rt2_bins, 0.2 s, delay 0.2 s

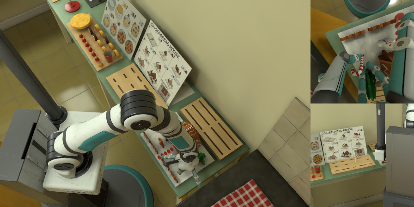R 500 102 68, -2 0 -100, 57 82 -1, 21, tips 0 -19 147, 113 -37 129, 11 15 146, -11 15 147, -107 -35 134. Base. Camera 463 -302 1370, -9 50 -86, 99 9 -6

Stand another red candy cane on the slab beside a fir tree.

0 123 136 153 128 128 140 220 128 128 128 128 128 128 128 128 128 128 128 128 128 128 128 128 128 128
